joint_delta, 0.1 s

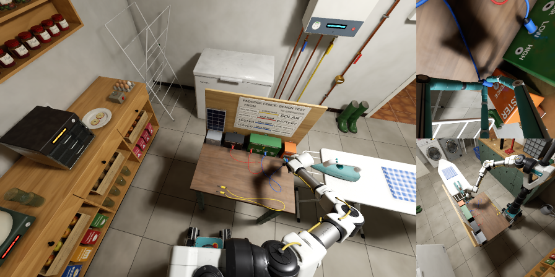R joints 54 64 -82 79 60 -41 39, 649 -563 850, 43 -8 -90, 88 -17 44, 11, tips 0 -13 167, 11 2 200, -10 3 199. Torso joints 488. Base. Camera 48 -8 2001, 56 4 -83, 6 -100 -1

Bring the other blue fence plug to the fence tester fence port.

R506490501484509497487502t500500500i476496491m523496491 B500500500
